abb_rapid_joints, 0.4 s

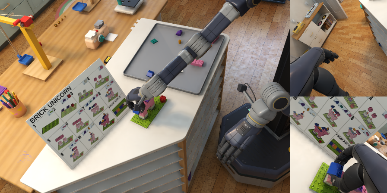R joints -2 63 -32 35 -8 -89 82, 684 -192 109, 0 0 -100, 46 -89 0, 26, tips 15 28 124, 24 69 125, 6 69 125, -10 43 56, -22 42 51. L joints 46 52 -52 108 35 -98 26, 516 232 235, 0 0 -100, -100 0 0, 96, tips 15 12 123, 21 -106 124, 4 -106 125, -13 -107 122, -28 -104 102. Torso joints 573. Base. Camera 909 553 1139, -22 -59 -78, -86 49 -14
T_ROB_R: MoveAbsJ [-2.3,62.9,-32.2,35.2,-8.5,-88.7,82.1], vmax, fine, tool0;
T_ROB_R: g_MoveTo 26.3;
T_ROB_R: Set_thumb [15.1,27.7,123.5];
T_ROB_R: Set_index [23.6,69.0,125.1];
T_ROB_R: Set_middle [6.5,69.0,124.6];
T_ROB_R: Set_ring [-10.2,42.6,56.1];
T_ROB_R: Set_little [-21.9,41.7,50.9];
T_ROB_L: MoveAbsJ [45.9,52.3,-51.9,107.7,34.6,-98.3,26.1], vmax, fine, tool0;
T_ROB_L: g_MoveTo 96.0;
T_ROB_L: Set_thumb [15.1,12.0,123.1];
T_ROB_L: Set_index [21.1,-105.7,124.2];
T_ROB_L: Set_middle [4.0,-106.2,125.3];
T_ROB_L: Set_ring [-12.5,-106.9,121.5];
T_ROB_L: Set_little [-28.1,-104.4,102.2];
Set_torso [572.8];
Set_base [0.0,0.0,0.0];

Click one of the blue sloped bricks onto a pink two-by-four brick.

T_ROB_R: MoveAbsJ [-2.1,62.5,-32.2,35.4,-8.5,-88.6,82.1], vmax, fine, tool0;
T_ROB_R: g_MoveTo 11.1;
T_ROB_R: Set_thumb [18.1,53.7,114.5];
T_ROB_R: Set_index [21.6,56.0,121.1];
T_ROB_R: Set_middle [5.5,56.0,119.6];
T_ROB_R: Set_ring [-10.6,42.1,56.5];
T_ROB_R: Set_little [-21.2,40.8,51.6];
